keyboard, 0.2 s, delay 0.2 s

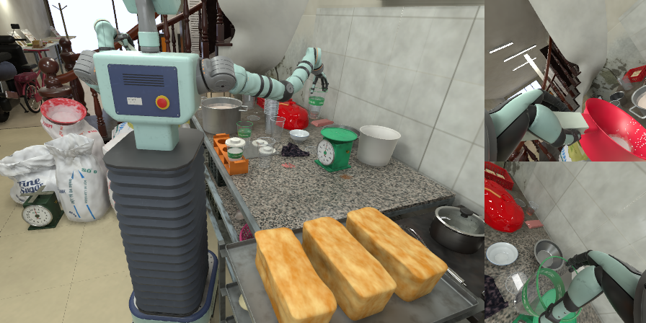R 407 342 1454, -1 100 0, 80 0 60, 81, tips 12 -10 103, 18 88 104, 3 86 106. L -579 181 1572, 22 86 46, 0 47 -88, 27, tips 13 -18 105, 18 -57 106, 4 -58 105. Base. Camera 731, 1 47 88, 100 -3 0

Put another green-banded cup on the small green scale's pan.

R> d34 f9 s36 e7 x11 L> x15
